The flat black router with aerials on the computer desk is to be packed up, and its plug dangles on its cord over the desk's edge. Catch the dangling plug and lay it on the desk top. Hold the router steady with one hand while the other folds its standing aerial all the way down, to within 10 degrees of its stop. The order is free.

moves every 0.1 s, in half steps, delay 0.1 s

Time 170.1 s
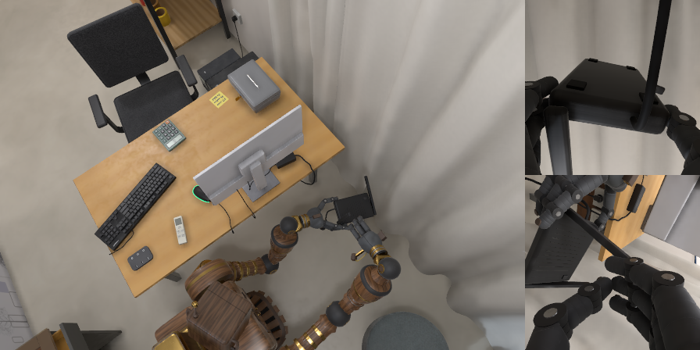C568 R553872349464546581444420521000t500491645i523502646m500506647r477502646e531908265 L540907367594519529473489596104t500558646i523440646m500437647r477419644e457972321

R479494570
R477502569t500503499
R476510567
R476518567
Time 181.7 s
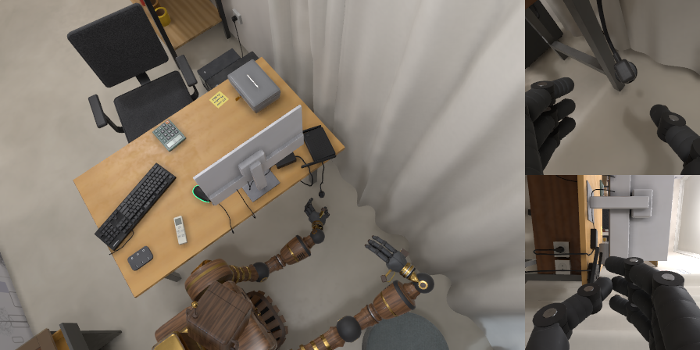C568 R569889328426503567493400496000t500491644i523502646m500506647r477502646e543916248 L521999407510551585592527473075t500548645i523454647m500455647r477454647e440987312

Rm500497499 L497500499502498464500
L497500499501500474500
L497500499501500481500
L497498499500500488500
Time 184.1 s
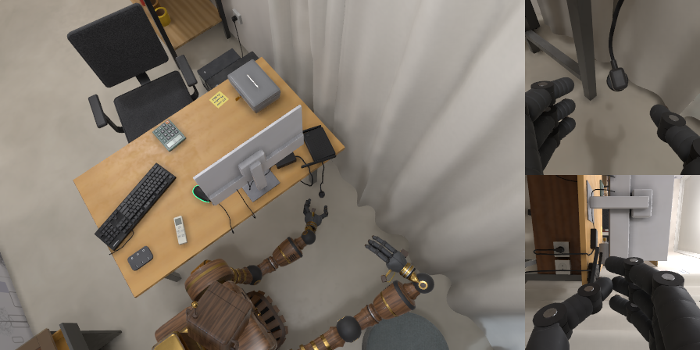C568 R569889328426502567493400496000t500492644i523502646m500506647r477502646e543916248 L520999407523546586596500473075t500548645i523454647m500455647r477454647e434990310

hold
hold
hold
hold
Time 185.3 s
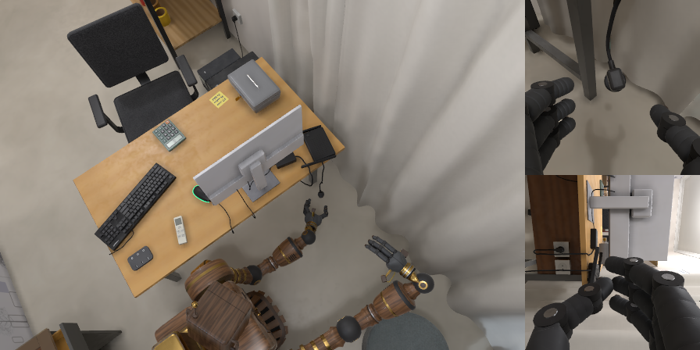C568 R569889328426502567493400496000t500492644i523502646m500506647r477502646e543916248 L520999407523546586596500473075t500548645i523454647m500455647r477454647e434990310

hold
hold
hold
hold
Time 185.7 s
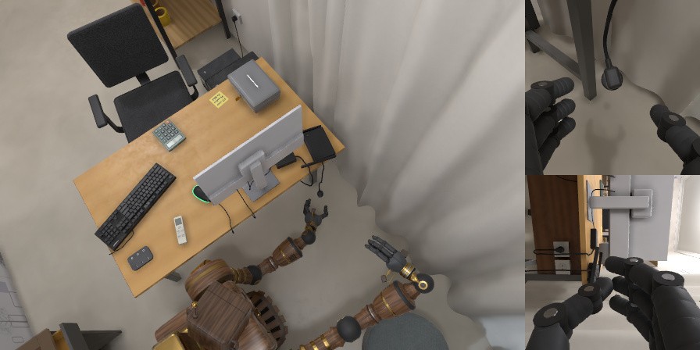C568 R569889328426502567493400496000t500492644i523502646m500506647r477502646e543916248 L520999407523546586596500473075t500548645i523454647m500455647r477454647e434990310

hold
hold
hold
hold
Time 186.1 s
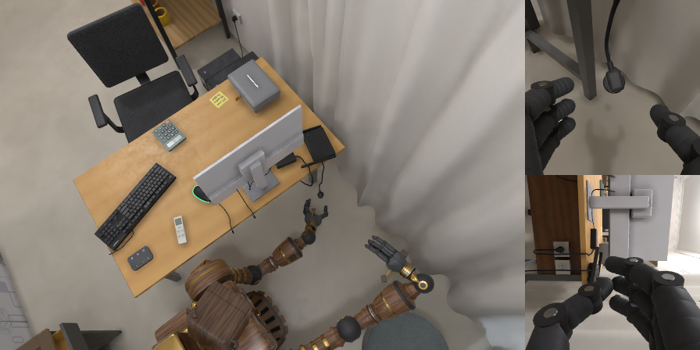C568 R569889328426502567493400496000t500492644i523502646m500506647r477502646e543916248 L520999407523546586596500473075t500548645i523454647m500455647r477454647e434990310

hold
hold
hold
hold
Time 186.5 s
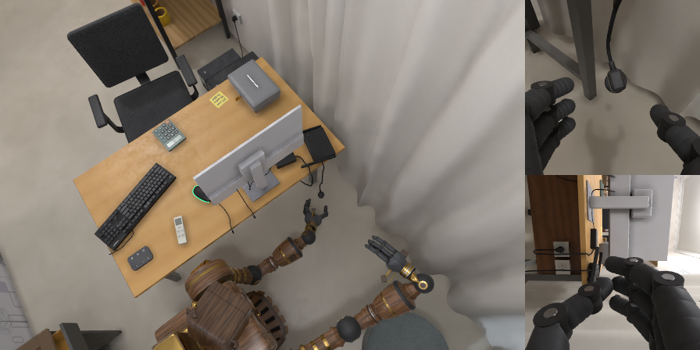C568 R569889328426502567493400496000t500492644i523502646m500506647r477502646e543916248 L520999407523546586596500473075t500548645i523454647m500455647r477454647e434990310

hold
hold
hold
hold
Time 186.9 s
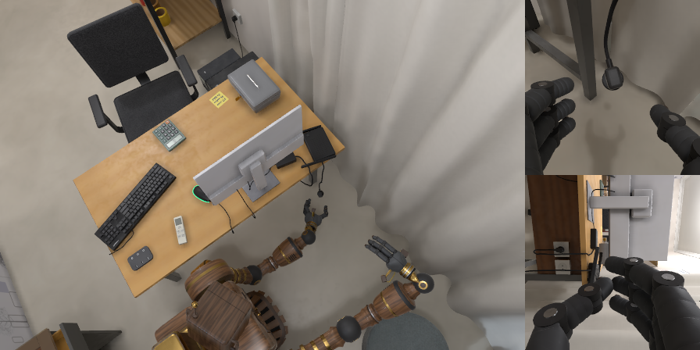C568 R569889328426502567493400496000t500492644i523502646m500506647r477502646e543916248 L520999407523546586596500473075t500548645i523454647m500455647r477454647e434990310

hold
hold
hold
hold
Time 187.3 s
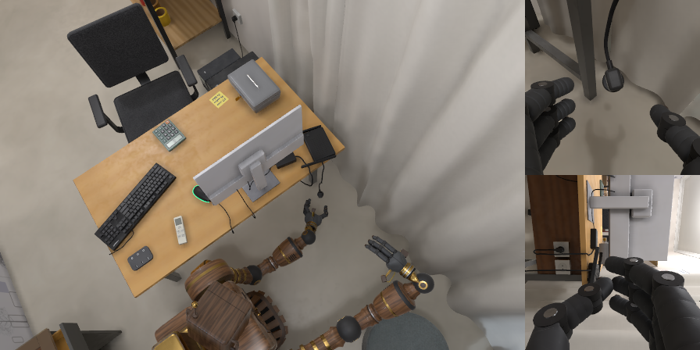C568 R569889328426502567493400496000t500492644i523502646m500506647r477502646e543916248 L520999407523546586596500473075t500548645i523454647m500455647r477454647e434990310

hold
hold
hold
L506502506496496498500t500491500i500508500m500508500r500508500
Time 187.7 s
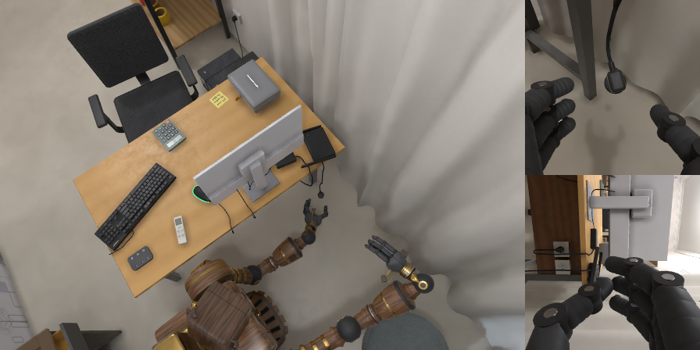C568 R569889328426502567493400496000t500492644i523502646m500506647r477502646e543916248 L520999407523546586596500473075t500548645i523454647m500455647r477454647e434990310

L511506515491490496500t500498500i500501500m500501500r500501500
L512508521487486498500t500493500i500503500m500503500r500503500
L514508524487486498500t500495500i500505500m500505500r500505500
L518510527485486497500i500505500m500505500r500505500
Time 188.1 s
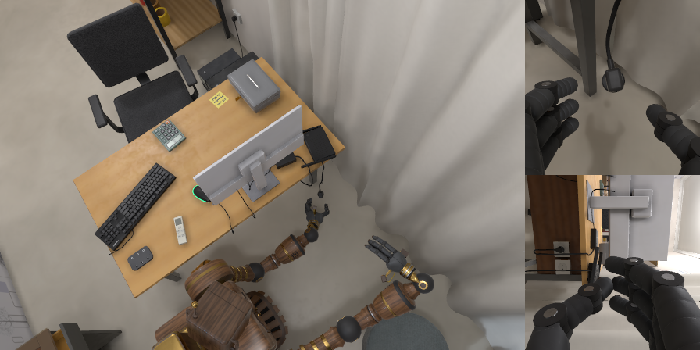C568 R569889328426503567493400496000t500492644i523502646m500506647r477502646e543916248 L522999411518551584598497481067t500543645i523457647m500458647r477457647e440986317

L516512528485484497500t500495500i500505500m500505500r500505500
L513518534487486498500t500499500i500501500m500501500r500500499
L512526541492492498500t500494499i500503499m500503499r500503499
L507524540495496499500t500498500i500503500m500502500r500503500
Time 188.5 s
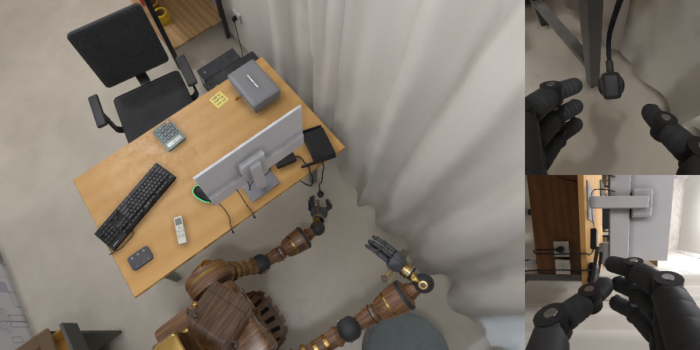C568 R569889328426502567493400496000t500492644i523502646m500506647r477502646e543916249 L526999418510559580600494492059t500539645i523462647m500463647r477462647e448977327

R500498500 L505520532t500495500m500503500r500503500
R502500499 L506516522t500500501m500501500
R501498497 L504512514t500501500
hold
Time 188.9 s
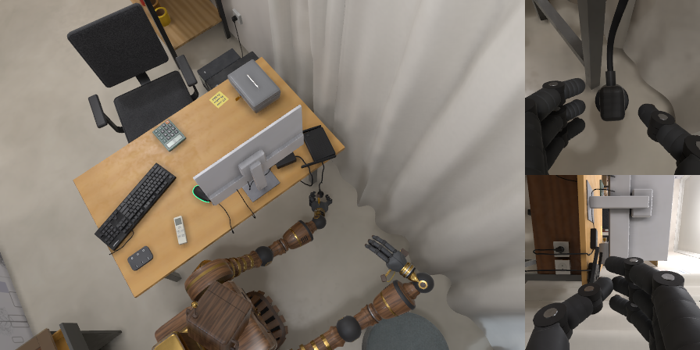C568 R569889329426503567493400496000t500492644i523502646m500506647r477502646e543916248 L527999424509560579600493494053t500535645i523465647m500465647r477465646e451973332

L501502502t500501500
L500500500
hold
Lt500496500i500504500m500504500r500504500
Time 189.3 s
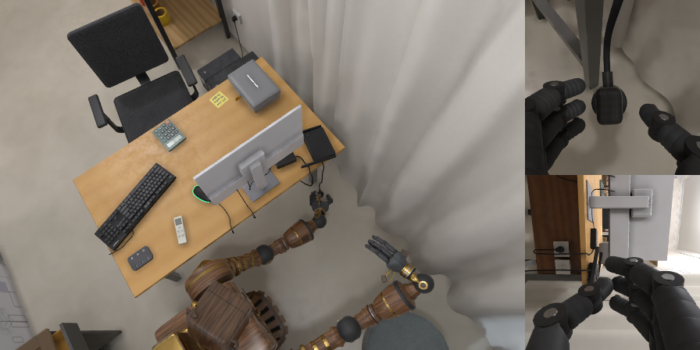C568 R569889328426502567493400496000t500492644i523502646m500506647r477502646e543916248 L527999425509560579600493493054t500537645i523465647m500465646r477465646e451972333

L498498501t500488500i500512500m500512500r500512500
Lt500488500i500512500
Lt500488500i500513500m500512500r500512500
R500500500 Lt500497500i500501500m500501500r500501500
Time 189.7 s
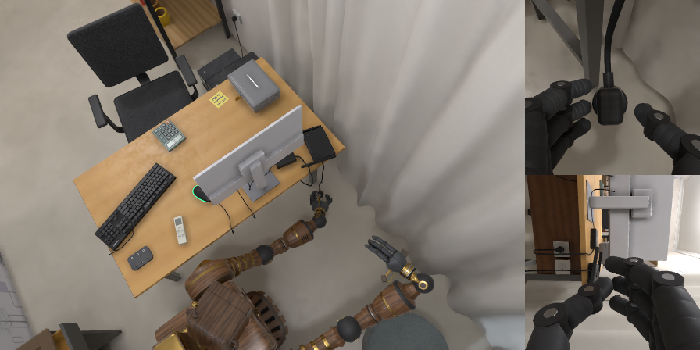C568 R569889328426503567493400496000t500492644i523502646m500506647r477502646e543916248 L527999425509560579600493493035t500528645i523475647m500475647r477474646e451973333

Lt500495498i500503499m500503499r500502499
Lt500497500i500504500m500503500r500503500
Lt500495500m500505500
Li500504500r500504501
